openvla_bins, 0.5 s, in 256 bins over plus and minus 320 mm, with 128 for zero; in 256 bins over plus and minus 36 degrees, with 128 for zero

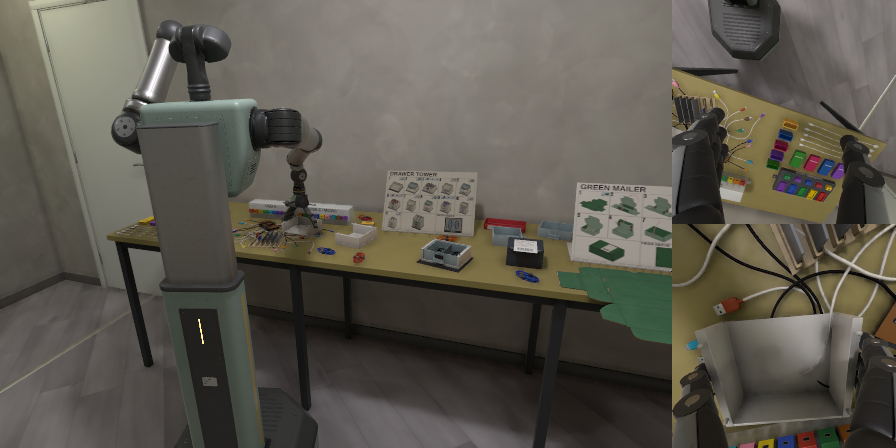R -170 -1 1935, 0 96 30, -85 -15 50, 126, tips 0 -88 137, 23 84 141, 0 84 141, -23 85 141. L -677 -197 1664, 4 94 33, -99 0 11, 126, tips 0 76 145, 23 -74 147, 0 -74 147, -23 -74 147. Base. Camera 659, -4 -95 -32

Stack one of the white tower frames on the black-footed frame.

128 124 126 128 128 128 255 128 138 131 128 122 130 128 123 131 128 122 130 128 128 128 128 128 128 255 128 128 128 128 128 128 128 128 128 128 128 128 128 128 128
